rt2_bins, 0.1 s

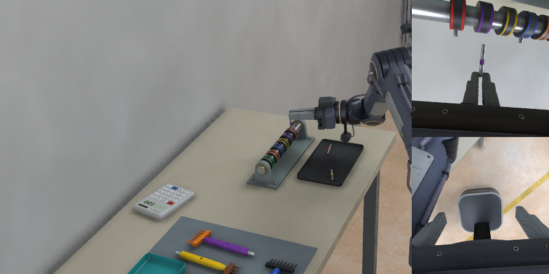R 444 -34 250, 0 0 -100, 0 -100 0, 110. L 692 215 140, 57 82 -7, -82 57 -2, 6. Camera -886 1056 1032, 83 -30 -47, -38 -92 -9

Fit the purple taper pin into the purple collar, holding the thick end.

0 128 128 128 128 128 128 0 131 130 125 130 127 125 255
